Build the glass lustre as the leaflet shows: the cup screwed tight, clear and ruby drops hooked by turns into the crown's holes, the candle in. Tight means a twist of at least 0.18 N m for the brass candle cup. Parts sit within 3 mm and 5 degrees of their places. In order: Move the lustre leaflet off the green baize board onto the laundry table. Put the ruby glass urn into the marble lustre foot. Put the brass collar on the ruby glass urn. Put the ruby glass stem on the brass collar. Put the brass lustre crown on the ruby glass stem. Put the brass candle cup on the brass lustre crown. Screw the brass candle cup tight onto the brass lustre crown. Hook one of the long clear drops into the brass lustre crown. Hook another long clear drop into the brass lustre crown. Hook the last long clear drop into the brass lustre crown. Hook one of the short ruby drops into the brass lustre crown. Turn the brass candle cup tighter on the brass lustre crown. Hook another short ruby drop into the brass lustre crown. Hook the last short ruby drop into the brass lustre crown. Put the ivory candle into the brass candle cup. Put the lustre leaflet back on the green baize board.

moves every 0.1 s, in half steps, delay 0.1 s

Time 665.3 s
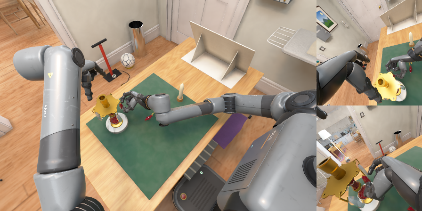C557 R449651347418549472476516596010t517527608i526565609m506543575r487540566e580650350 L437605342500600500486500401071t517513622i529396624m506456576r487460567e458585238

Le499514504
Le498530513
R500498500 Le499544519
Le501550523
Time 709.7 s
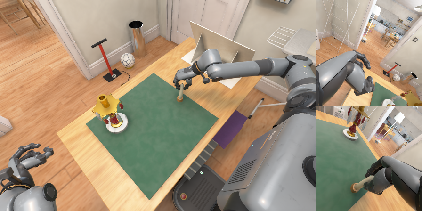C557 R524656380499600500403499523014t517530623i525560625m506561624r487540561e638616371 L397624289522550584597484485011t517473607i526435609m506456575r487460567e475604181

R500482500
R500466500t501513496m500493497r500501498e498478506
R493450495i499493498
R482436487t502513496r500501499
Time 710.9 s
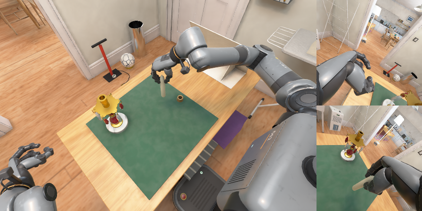C557 R495620360502600502403502525013t517530623i525560624m506560625r486543557e597608380 L397624289522550584597484485011t517473607i526435609m506456575r487460567e475604181

R410412451
R408412457
R403416463502500501500
R399422470
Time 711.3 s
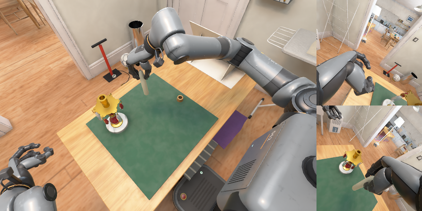C557 R475601350504600504403503525013t517530623i525560624m506560625r486543557e571595373 L397624289522550584597484485011t517473607i526435609m506456575r487460567e475604181

R387442476498500503500
R378464482497500505500
R387492483497500508500
R401508484496498509500
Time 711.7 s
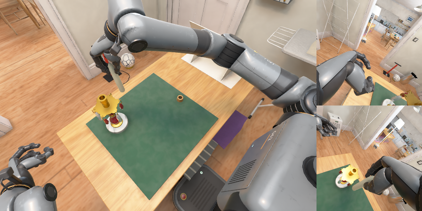C557 R452588344505600503403504525013t517530623i525560624m506560625r486543557e551582356 L397624289522550584597484485011t517473607i526435609m506456575r487460567e475604181

R429516489
R455512495498500506500
R480506500
R495502504
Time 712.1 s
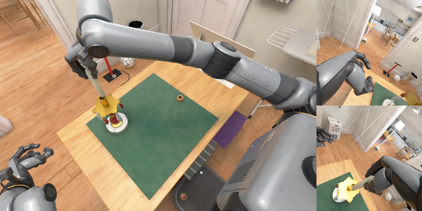C557 R435590340502600500403501524013t517530623i525560624m506560625r486543557e541577340 L397624289522550584597484485011t517473607i526435609m506456575r487460567e475604181

hold
hold
R499500502
hold
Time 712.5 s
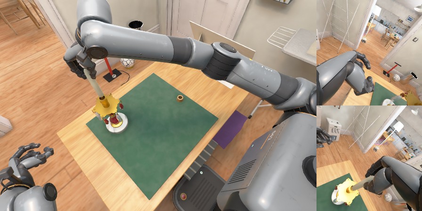C557 R434590340500600500403500524013t517530623i525560624m506560625r486543557e541578340 L397624289522550584597484485011t517473607i526435609m506456575r487460567e475604181

hold
hold
R502500501
R501504498502500501500
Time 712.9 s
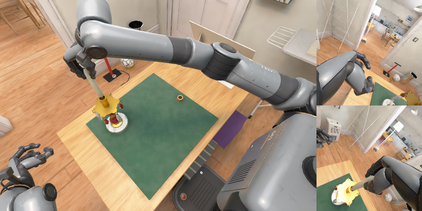C557 R434590340500600500403500524013t517530623i525560624m506560625r486543557e541578340 L397624289522550584597484485011t517473607i526435609m506456575r487460567e475604181

R502508494
R502510494502500504500
R502508497
R501506498
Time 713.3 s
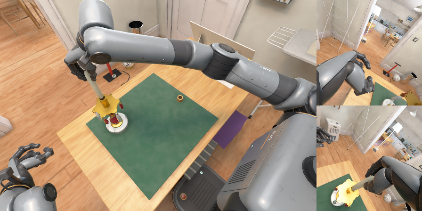C557 R434592339498600502403498524013t517530623i525560624m506560625r486543557e542580342 L397624289522550584597484485011t517473607i526435609m506456575r487460567e475604181

R501506498t503515496
R501506498
R500504500e504496505
R500504500
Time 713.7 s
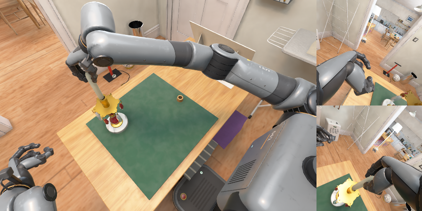C557 R434593339498600501403498524013t518530623i525560624m506560625r486543557e542581343 L397624289522550584597484485011t517473607i526435609m506456575r487460567e475604181

R502506501
R502510501
R502516501
R499500502
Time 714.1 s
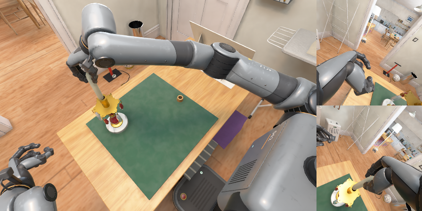C557 R435594339497600502403497524013t518530623i525560624m506560624r486543557e543581344 L397624289522550584597484485011t517473607i526435609m506456575r487460567e475604181

hold
Rt501516495
R500500500
hold
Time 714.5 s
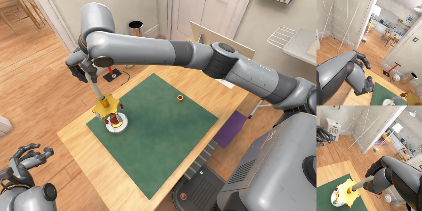C557 R434594339498600501403498524013t518530623i525560624m506560624r486543557e543580344 L397624289522550584597484485011t517473607i526435609m506456575r487460567e475604181

hold
R500498503
R502496501
hold
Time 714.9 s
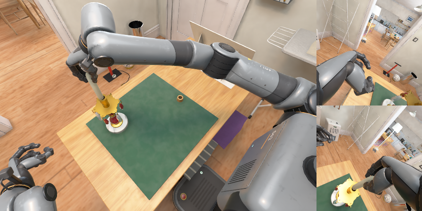C557 R434594339498600501403498524013t517530623i525560624m506560624r486543557e542580344 L397624289522550584597484485011t517473607i526435609m506456575r487460567e475604181

R504496501
hold
hold
hold
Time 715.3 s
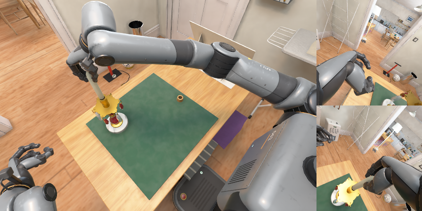C557 R435593339498600501403498524013t517530623i525560624m506560625r486543557e543580344 L397624289522550584597484485011t517473607i526435609m506456575r487460567e475604181

hold
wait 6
R503502500t500516496
R503504500
R502504501
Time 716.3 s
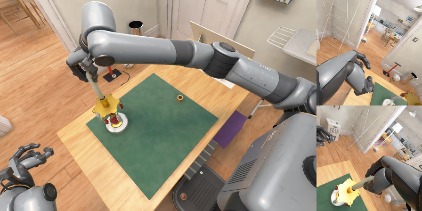C557 R435593339498600501403498524013t517530623i525560624m506560625r486543557e543581344 L397624289522550584597484485011t517473607i526435609m506456575r487460567e475604181

R502504501
R500508500
R500510500
R500510500
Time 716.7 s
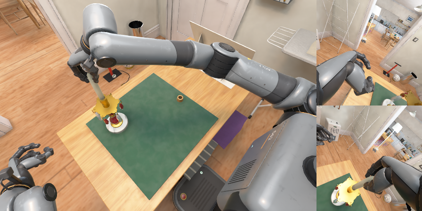C557 R435594339498600502403498524013t516530624i525560624m506560625r486543557e543581345 L397624289522550584597484485011t517473607i526435609m506456575r487460567e475604181

R502508501
R501510498
R501510498
R500510500
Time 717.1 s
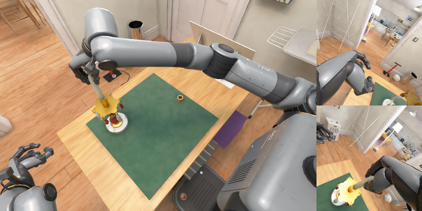C557 R435597339498600501403498524013t516530624i525560624m506560625r486543557e543583346 L397624289522550584597484485011t517473607i526435609m506456575r487460567e475604181

R500510500
R500510500
R502510501
R502508501
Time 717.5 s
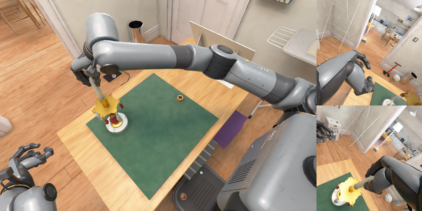C557 R435599339498600501403498524013t516530624i525560624m506560625r486543557e544584346 L397624289522550584597484485011t517473607i526435609m506456575r487460567e475604181

R500506500
R500508500t502516495
hold
R499500502
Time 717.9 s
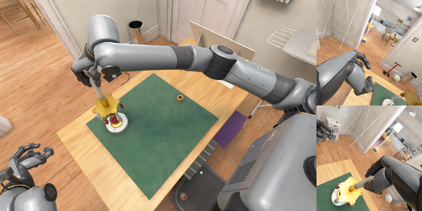C557 R435600339498600502403497524013t516530624i525560624m506560625r486543557e544585347 L397624289522550584597484485011t517473607i526435609m506456575r487460567e475604181

hold
hold
hold
hold
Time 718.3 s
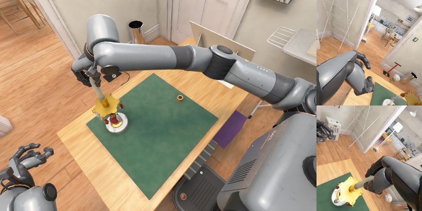C557 R435600339498600501403498524013t516530624i525560624m506560625r486543557e544585347 L397624289522550584597484485011t517473607i526435609m506456575r487460567e475604181

hold
Rt501510498i500496499m500495498
Rt500502500i500499500m500499500
Rt500499500i500501500m500501500
Rt500499500i500501500m500502500
Rt500498500i500502500m500502500
Rt500498500i500503500m500503500
Rt500493500i501508500m500508500r500499503
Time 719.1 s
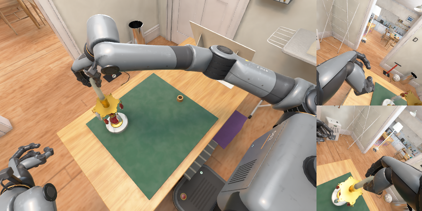C557 R435600339498600501403498524018t516528624i525562625m506563625r486543557e544585347 L397624289522550584597484485011t517473607i526435609m506456575r487460567e475604181

Ri501509500m500509500r500498506
Rr500497507
Rr500498506
hold
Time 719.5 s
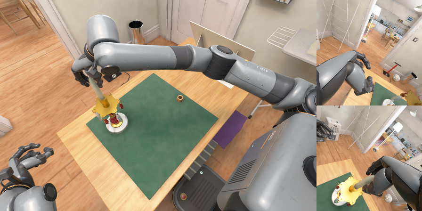C557 R435600339498600501403498524033t516522624i526571625m506572625r487541562e544585347 L397624289522550584597484485011t517473607i526435609m506456575r487460567e475604181

Rr500500502
hold
Rr500500501
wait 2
R502482501t501497500i500504500m500503500
R502464501t501491500i501509500m500509500
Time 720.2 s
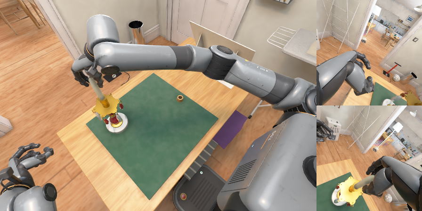C557 R435600339498600501403498524035t516521624i526572625m506572625r487540566e544585347 L397624289522550584597484485011t517473607i526435609m506456575r487460567e475604181

R501446498t500488500i501512500m500512500
R501440498i501509500
R501444498
R500456500
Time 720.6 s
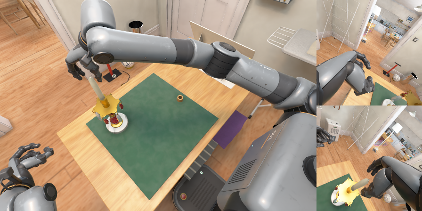C557 R435590339498600501403498524056t517511624i527583625m506584625r487540566e542579343 L397624289522550584597484485011t517473607i526435609m506456575r487460567e475604181

R500476500
hold
hold
hold
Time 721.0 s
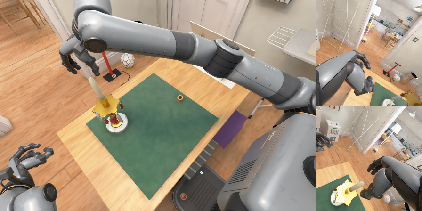C557 R435584339498600501403498524060t516509624i527585625m506585625r487540566e542575339 L397624289522550584597484485011t517473607i526435609m506456575r487460567e475604181

Rt501499499i500501500
Rt500495500i501507501m500504500r500499505
Rt500487500i501513501m500511500r500503526
Rt500482499i502518499m500517500r498529550
Rt501484498i501511499m500517500r496556547
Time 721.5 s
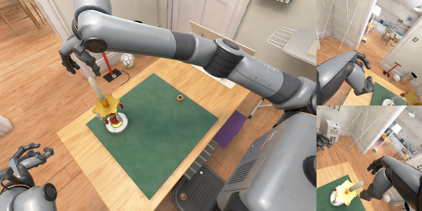C557 R435584339498600501403498524072t516503624i528593626m506590625r487538576e542575340 L397624289522550584597484485011t517473607i526435609m506456575r487460567e475604181

Ri501507498m500511499r496556526
Rr497535505
Rr498518498
Rm500501500r499510498
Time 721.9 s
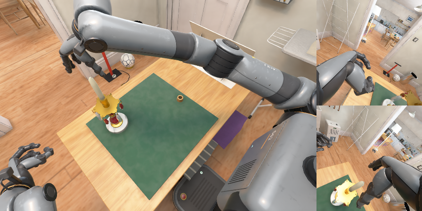C557 R435584339498600501403498524096t517487622i529603624m506606625r483597623e542575340 L397624289522550584597484485011t517473607i526435609m506456575r487460567e475604181

R503498507504498498500t500505501i500496500m500494500r500496499
R509494519511492495500t500511502i499490500m500488500r501489500
R517488539520486490500t499512501i499490500m500488500r501489500
R525484562533478484500t499513501i499493499m500488500r501489500
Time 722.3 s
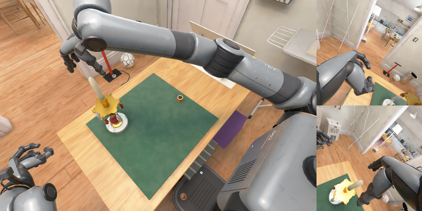C557 R436583341500600505402499522090t517492623i528598626m506601624r483598621e542574339 L397624289522550584597484485011t517473607i526435609m506456575r487460567e475604181

R540484578542470479500t500512500i499493499m500488500r501489500
R558486591550468474500t500512500i499490500m500488500r501489500
R574492592550468472500t500511500i499489500m500489500r501490500e544498569
R588500590547470472500t500502500i500499500m500499500r500496500
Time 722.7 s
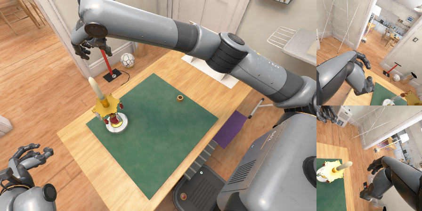C557 R444580358510593536401510503061t517508624i527586625m506585625r484584621e544571343 L397624289522550584597484485011t517473607i526435609m506456575r487460567e475604181

R598508582541474473500t500506500i500497500m500498500r500496500
R605512573537476475500t500502500i500496500m500497500
R610516566532478476500t500503500
R612520563529480477500t500505500e599516571
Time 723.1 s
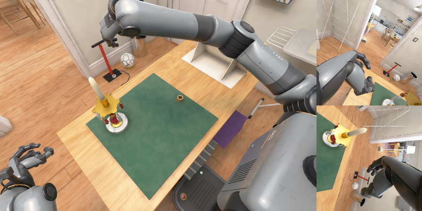C557 R465580377515573566405530489049t517515624i527580625m506580625r485578621e560574362 L397624289522550584597484485011t517473607i526435609m506456575r487460567e475604181

R615524560525484479500t500501500e606514561
R617526556521484481500
R619528553517486483500
R620530552514486483500
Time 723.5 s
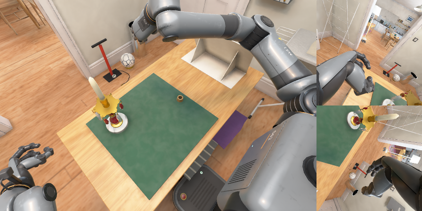C557 R490585391514555582413546484044t517517624i526577625m506578625r485577621e582578376 L397624289522550584597484484011t517473607i526435609m506456575r487460567e475604181

R620532549512486484500
R618532548508488486500
R620532549505488486500e637496487
R620534549503488490500e644482467
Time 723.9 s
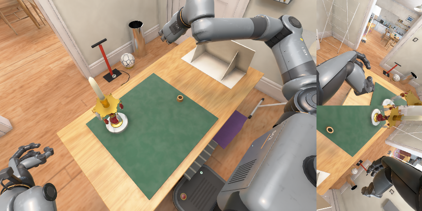C557 R515591402510545589421558480045t517516624i526577625m506578625r485577621e610581380 L397624289522550584597484484011t517473607i526435609m506456575r487460567e475604181

R618536548500488490500
R620536549495488489500
R618536552491488491500
R614538554489488492500
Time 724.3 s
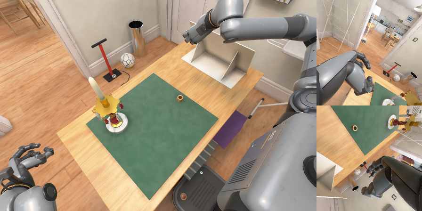C557 R541599413505544590428564473045t517516624i526577625m506577625r485577621e640576369 L397624289522550584597484484011t517473607i526435609m506456575r487460567e475604181

R610540559480488493500
R607540567473488496500
R593538573468488497500
R571536573463490496500
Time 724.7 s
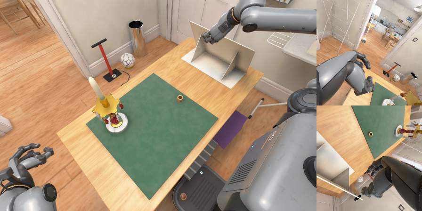C557 R565608425499555583434562458045t517516624i526577625m506577625r485577621e655567353 L397624289522550584597484484011t517473607i526435609m506456575r487460567e475604181

R546530563465492497500
R526520546473494500500
R514512525483498500500
hold
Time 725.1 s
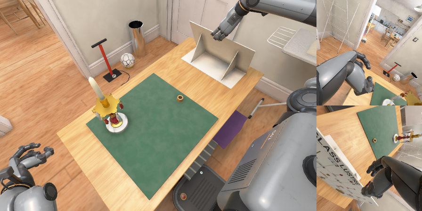C557 R576615438494574567438550439045t517516624i526577625m506577625r485577621e652571359 L397624290522550584597484485011t517473607i526435609m506456575r487460567e475604181

hold
hold
hold
R500500503
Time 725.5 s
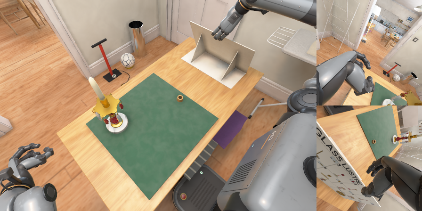C557 R577615439494576565438549438045t517516624i526577625m506577625r485577621e651571360 L397624289522550584597484485011t517473607i526435609m506456575r487460567e475604181

hold
hold
hold
R499508509
R499520519
